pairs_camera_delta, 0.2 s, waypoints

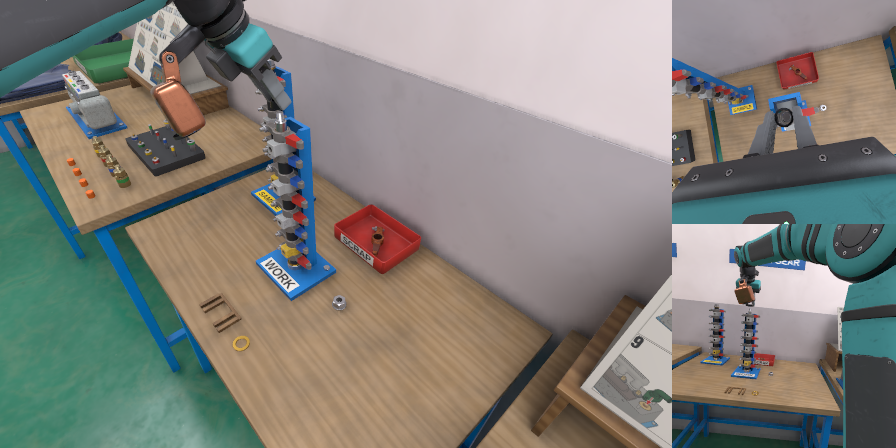R -94 -200 594, 38 45 81, 64 50 -58, 25. Base. Camera 633, 0 -76 -65

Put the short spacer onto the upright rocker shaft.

position x=+0 y=+11 z=+10 rotation rx=-0.2 ry=+0.3 rz=+0.0 grip=-25 | base forward=+0 left=+0 turn_left=+0.0
